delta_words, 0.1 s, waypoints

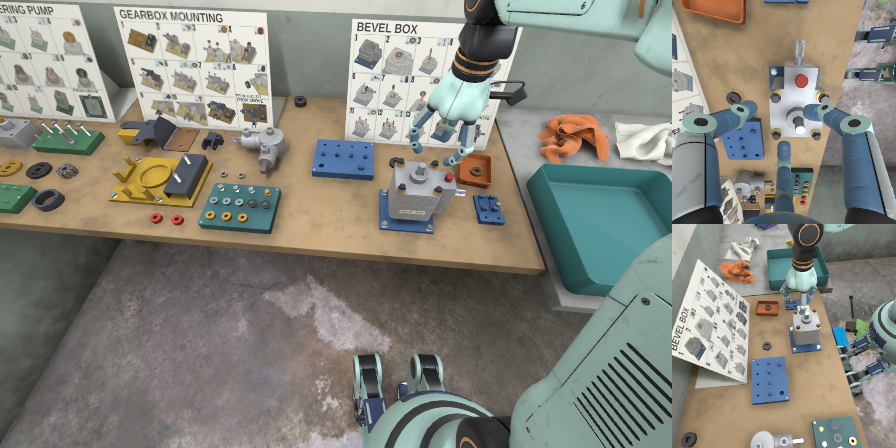R 203 368 410, 0 100 1, -57 0 -82, 59, tips 0 -43 147, 29 17 147, -31 18 147. Camera 560, 0 85 53, 100 0 0

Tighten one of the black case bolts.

R right 6 away 5 ccw 4 close 23t500512500i489494500m512493500
